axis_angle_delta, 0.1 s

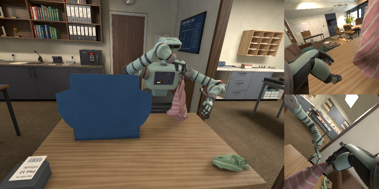R 519 -17 400, 4 29 -96, 2 96 29, 0, tips 12 37 103, 18 41 105, 4 37 102. L 534 154 152, 3 -57 -82, -97 18 -17, 43, tips 12 -12 105, 18 -67 105, 3 -68 105. Base. Camera 1302 -373 566, -93 14 -35, 13 99 5

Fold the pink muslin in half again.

right position: 0.3 0.0 -0.1; rotation: -0.31 0.01 0.95 3.7; thumb: 0.3 2.0 -0.9; index: -0.3 -1.5 -0.7; middle: 0.0 -0.3 -0.1
left position: 0.1 -0.1 -0.1; rotation: -0.66 0.16 0.73 6.8; gripper: 4.4; thumb: 0.0 0.0 0.0; index: 0.0 0.0 0.0; middle: 0.0 0.0 0.0
base: 0.0 0.0 0.0
